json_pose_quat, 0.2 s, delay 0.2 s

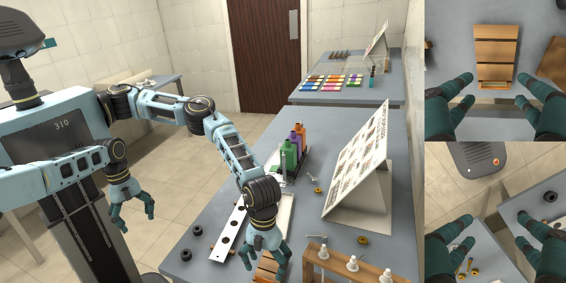R 266 82 172, 11 -3 -99, 26 97 0, 60, tips 19 -38 131, 19 38 131, -19 38 131, -19 -39 131. L 597 238 73, 3 -10 -99, 96 29 0, 60, tips 19 38 131, 19 -38 131, -19 -38 131, -19 38 131. Base. Camera 896 -115 686, -68 58 -46, 70 69 -17
{"right": {"position": [0.266, 0.082, 0.172], "rotation": [0.055, 0.130, 0.990, -0.010], "gripper": 0.060, "thumb": [0.019, -0.038, 0.131], "index": [0.019, 0.038, 0.131], "middle": [-0.019, 0.038, 0.131], "ring": [-0.019, -0.039, 0.131]}, "left": {"position": [0.597, 0.238, 0.073], "rotation": [0.042, 0.594, 0.803, -0.031], "gripper": 0.060, "thumb": [0.019, 0.038, 0.131], "index": [0.019, -0.038, 0.131], "middle": [-0.019, -0.038, 0.131], "ring": [-0.019, 0.038, 0.131]}, "base": [0.000, 0.000, 0.000]}

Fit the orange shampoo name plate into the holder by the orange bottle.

{"right": {"gripper": 0.061, "index": [0.019, 0.039, 0.131], "middle": [-0.019, 0.037, 0.131], "ring": [-0.019, -0.038, 0.131]}, "left": {"position": [0.597, 0.240, 0.041], "rotation": [0.043, 0.598, 0.800, -0.030], "thumb": [0.019, 0.039, 0.131], "middle": [-0.019, -0.039, 0.131]}}
